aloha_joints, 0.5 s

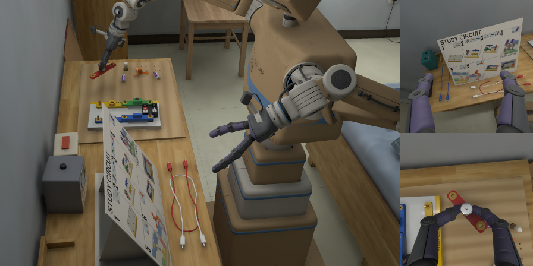R joints 113 26 -119 66 -63 6 -130, 600 -321 128, 40 -6 -92, -13 -99 1, 17, tips 0 -17 145, 0 16 146. L joints 68 128 -28 144 -50 13 -146, 324 444 327, 81 -4 -58, -14 -98 -12, 126, tips 0 75 146, 0 -74 147. Torso joints 398. Base. Camera 528 1270 1016, -15 -78 -60, -99 15 5
[1.191, 2.239, -0.492, 2.515, -0.867, 0.226, -2.542, 1.00, 0.000, 0.075, 0.146, 0.000, -0.074, 0.147, 1.972, 0.453, -2.080, 1.159, -1.091, 0.106, -2.272, 0.13, 0.000, -0.017, 0.145, 0.000, 0.016, 0.146, 0.398, 0.000, 0.000, 0.000]

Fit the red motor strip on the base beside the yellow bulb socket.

[1.192, 2.239, -0.492, 2.515, -0.867, 0.227, -2.542, 1.00, 0.000, 0.075, 0.146, 0.000, -0.074, 0.147, 1.912, 0.382, -2.052, 1.178, -0.804, 0.247, -2.708, 0.01, 0.000, 0.006, 0.133, 0.000, -0.018, 0.126, 0.398, 0.000, 0.000, 0.000]
